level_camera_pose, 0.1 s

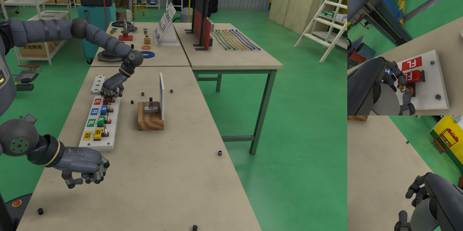R -195 498 473, 6 100 3, 87 -6 48, 15, tips 17 26 106, 17 68 108, 7 44 74, -10 40 66, -21 39 59. L -266 583 1074, -5 100 -2, 89 6 46, 8, tips 18 -30 107, 19 -61 108, 7 -44 63, -10 -41 56, -22 -41 51. Base. Camera 621, 2 52 85, 100 -3 0
R451624368506600503587494548015t500500500i500500500m500500500r500500500l500500500 L434646518495600498589506546008t500500500i500500500m500500500r500500500l500500500 B500500500

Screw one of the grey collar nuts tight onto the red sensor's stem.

R451624368506600502587494548014t500499501 L434646519497600495559506580012t500502500i499496499m500500506r500501506l501501505
